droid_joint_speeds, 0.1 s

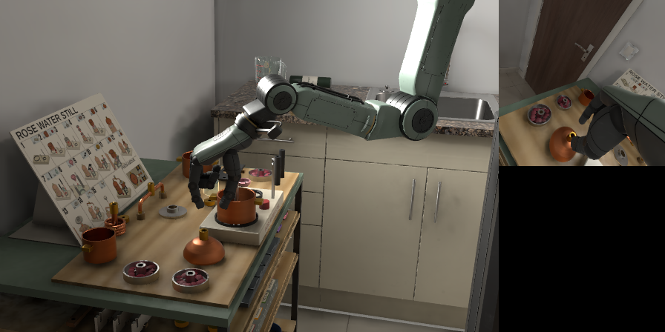R joints -35 6 103 -9 -69 17, 537 312 1006, 4 7 -100, 94 33 6, 16, tips 19 32 149, 20 81 150, 8 53 90, -14 48 80. Torso joints 838. Base. Camera 173 1445 1504, 23 -91 -33, -97 -24 1

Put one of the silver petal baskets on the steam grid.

[-0.29, 0.28, -0.64, -0.15, 0.33, 0.40, 0.86, 0.000, 0.000, 0.000, 0.000, 0.000, 0.000, 0.000, 0.000, 0.000, 0.000, 0.000, 0.000, 0.000, 0.000, 0.000, 0.00]
